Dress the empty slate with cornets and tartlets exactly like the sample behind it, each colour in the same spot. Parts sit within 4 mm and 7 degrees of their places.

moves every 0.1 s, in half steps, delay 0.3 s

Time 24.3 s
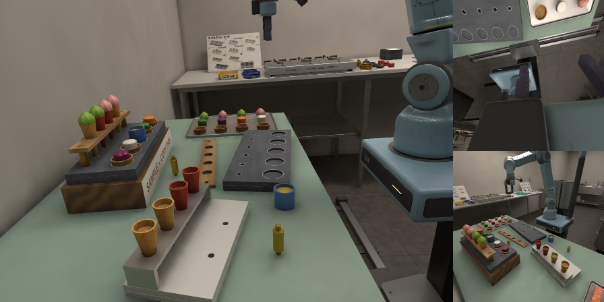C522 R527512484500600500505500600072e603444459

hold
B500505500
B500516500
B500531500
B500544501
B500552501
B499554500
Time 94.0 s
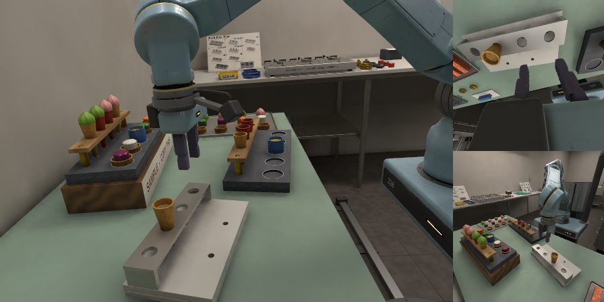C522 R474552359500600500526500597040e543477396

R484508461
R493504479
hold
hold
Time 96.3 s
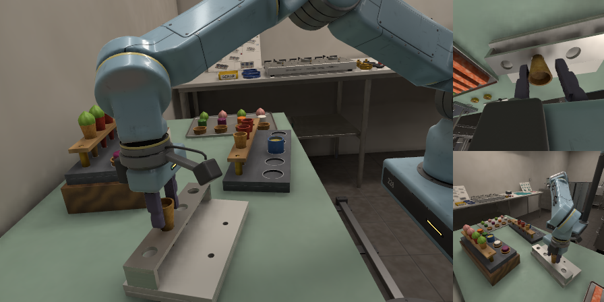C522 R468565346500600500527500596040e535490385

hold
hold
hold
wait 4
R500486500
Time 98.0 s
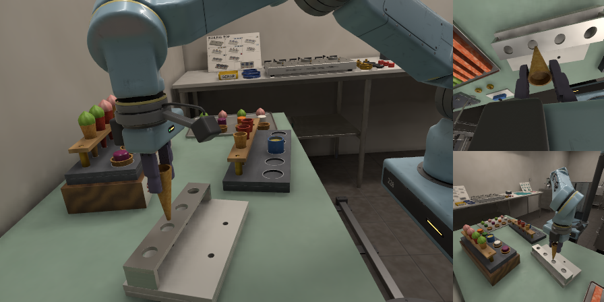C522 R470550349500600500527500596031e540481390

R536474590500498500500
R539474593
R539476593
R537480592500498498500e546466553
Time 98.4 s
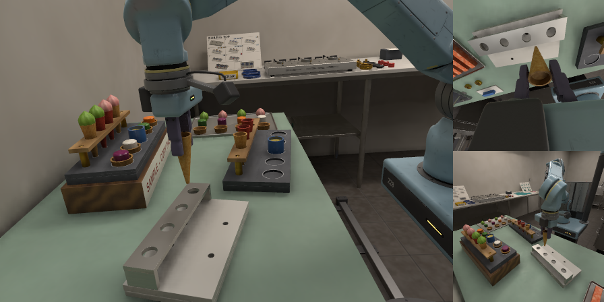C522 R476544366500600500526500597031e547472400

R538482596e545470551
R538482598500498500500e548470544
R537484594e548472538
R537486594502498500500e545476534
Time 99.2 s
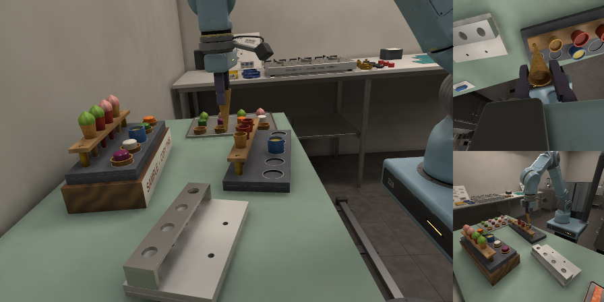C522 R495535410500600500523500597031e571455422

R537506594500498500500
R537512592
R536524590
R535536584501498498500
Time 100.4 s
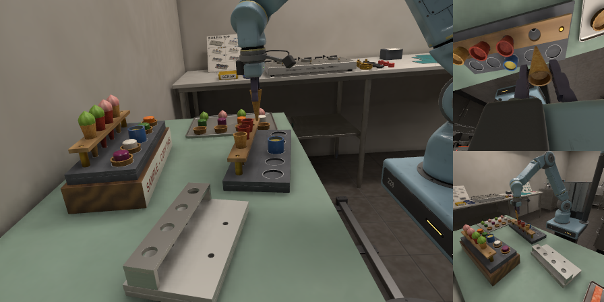C522 R513548454501600500520500598031e581454437

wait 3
R488500503e495506512
R479504505
R477516506
R480524503
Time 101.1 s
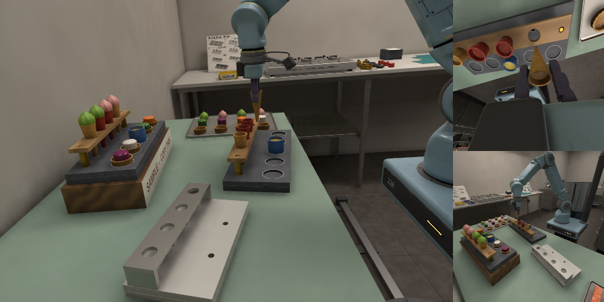C522 R514548454500600500520500598031e581454437

R488536501
R496546501
R500546500
R500538500
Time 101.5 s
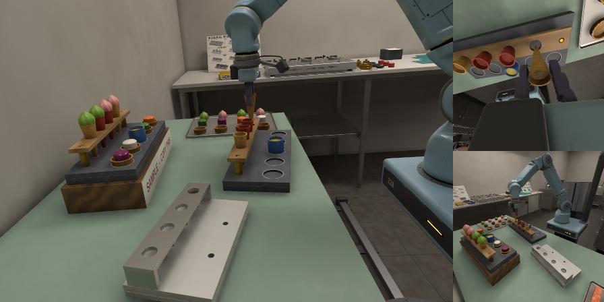C522 R509552455501600500520500598031e575458441

R500530500
R500522500
R500514500
R502508500
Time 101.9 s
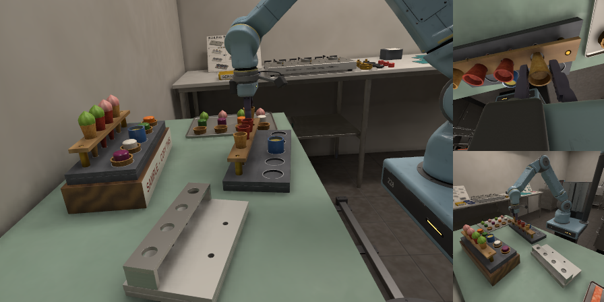C522 R508560455501600500520500598031e572461443

R500504500
hold
hold
hold
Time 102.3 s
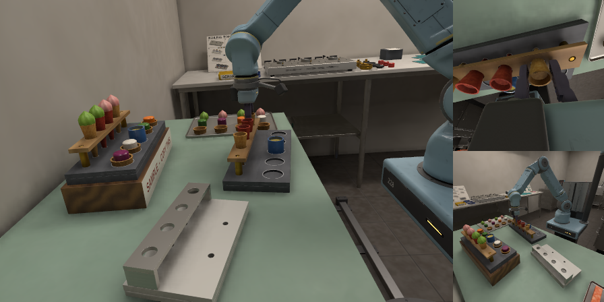C522 R509564455501600500520500598031e571462443

R500500500500500500506
hold
hold
hold
R500494498
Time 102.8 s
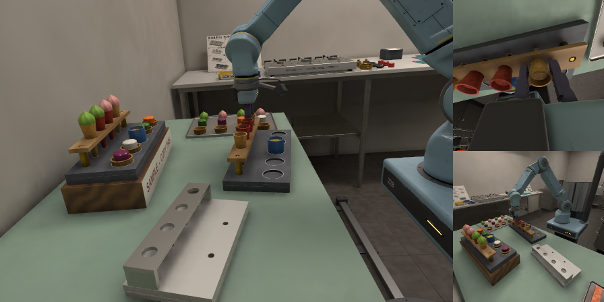C522 R508564455501600500520500598035e571462443

R499484496
R499468496
R500450498
R500446500
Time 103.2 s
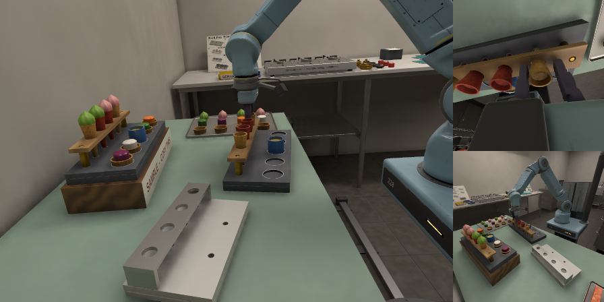C522 R508563455501600500520500598037e571461443

R502460500
R500478500
hold
R500498500
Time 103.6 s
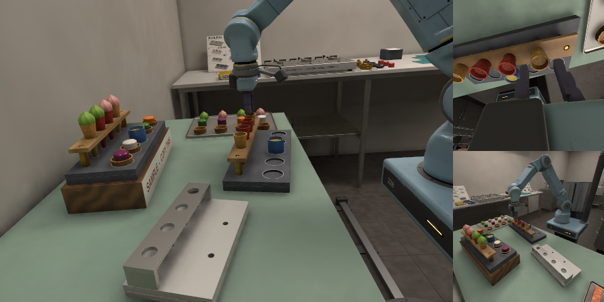C522 R508553455500600500520500598037e575458440

hold
hold
B500496500
B500486500
B500472500
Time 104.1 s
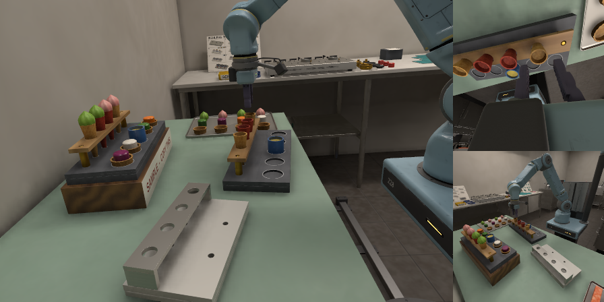C522 R508551455500600500520500598037e576457440

B500458500
B501449500
B501445499
B500445499
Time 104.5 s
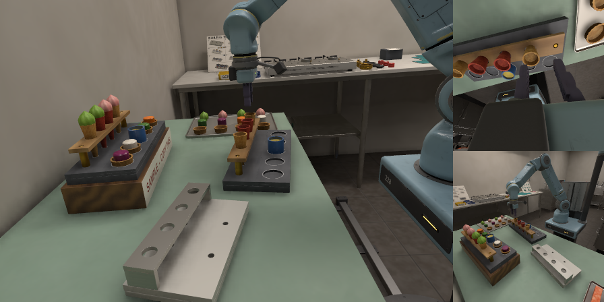C522 R509551463501600500520499598037e576457451

B500449500
B500456500
B500468500
B500483500
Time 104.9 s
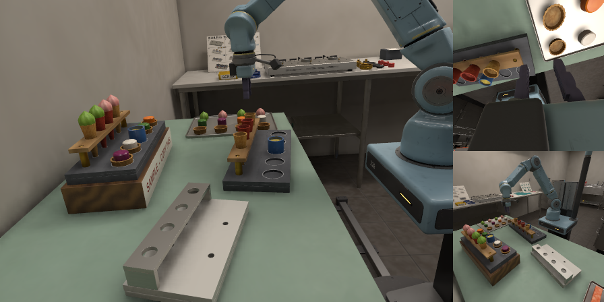C522 R509551485500600500520500598037e577458469

R499500496
hold
hold
hold
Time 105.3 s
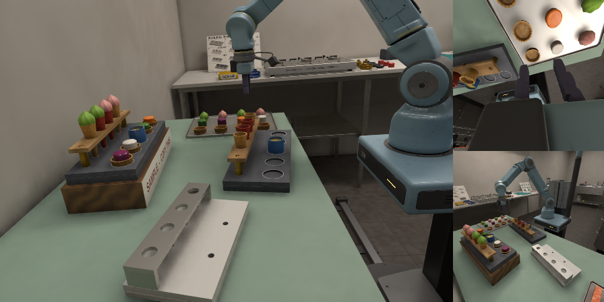C522 R510551500501600500520500598037e577458484

hold
hold
R507512496500498500517
R518528489500496500500
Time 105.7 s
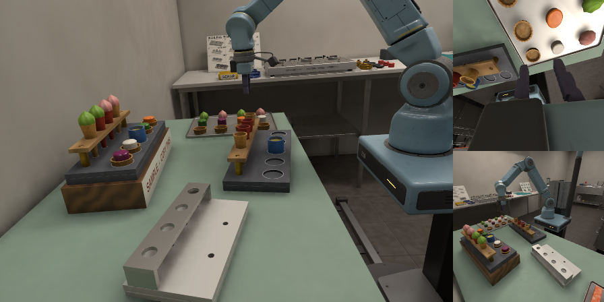C522 R510551499501600500520500598037e577458484

R531552482500490500500
R540570478500482500500
R542572477500482500500
R537562481500486500500
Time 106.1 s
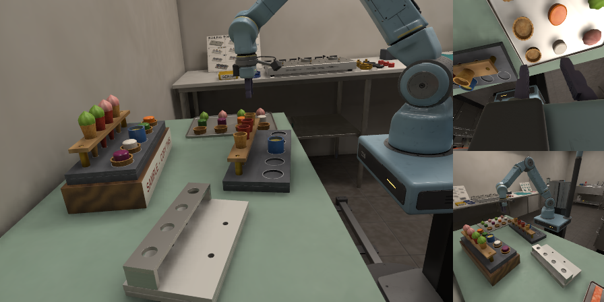C522 R513556497500600500518500598053e577458484

R525544486498490500500
R514526490
R507512496
hold
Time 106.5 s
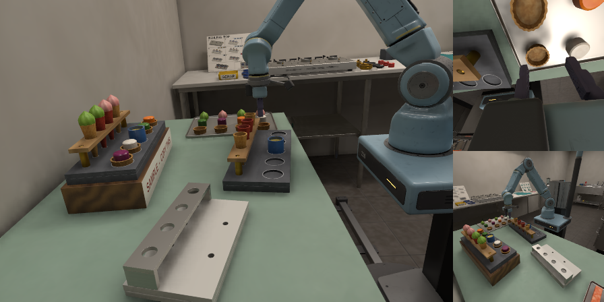C522 R521571493500600500505500600054e575460486

hold
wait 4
R499506496
R498514492
R498522492
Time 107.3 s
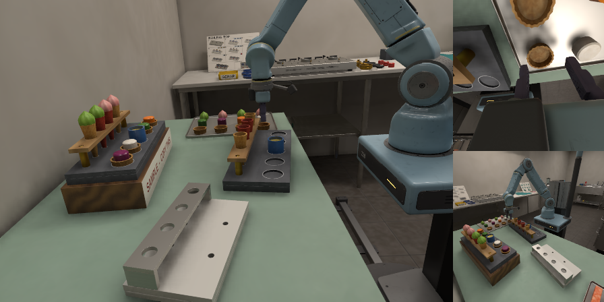C522 R522573492500600499505501600054e575460486

R500528498
R500522502
R500514502
R500506502
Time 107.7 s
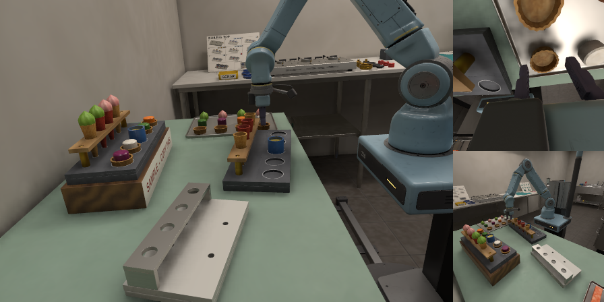C522 R522577491500600499505501600054e572462486

hold
hold
hold
hold
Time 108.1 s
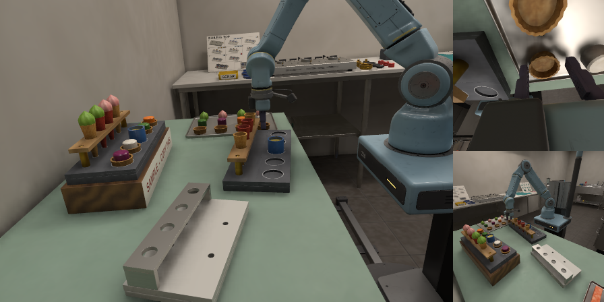C522 R522579491500600499505501600054e571463487

hold
R500500498
hold
hold
hold
R500500500502500500490
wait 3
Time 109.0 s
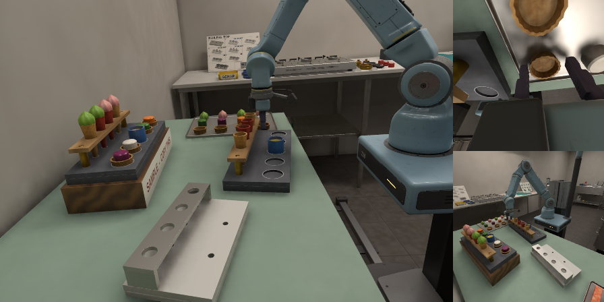C522 R522579491500600500505500600054e570463487

hold
hold
R500486500
R500468498
R500442492
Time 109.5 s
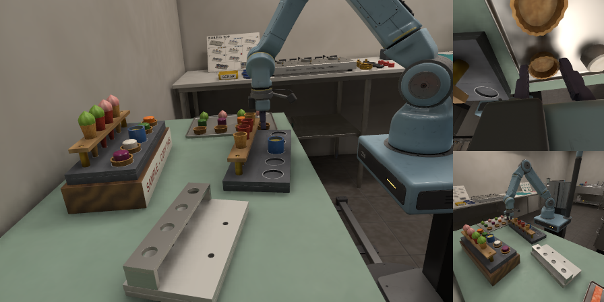C522 R522579491501600500505500600045e570463486

R497422480498502500500
R496414460
R496422441500504500500
R495438421500504500500e529472452
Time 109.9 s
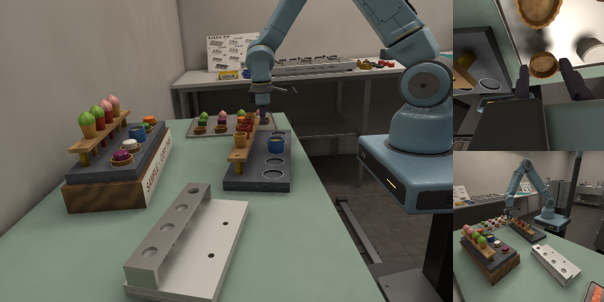C522 R522570490500600500505500600045e577457482

R496456408500504500500e516480457
R494472401500504500500e504486458
R493486397500506500500e494494460
R493498397500506498500
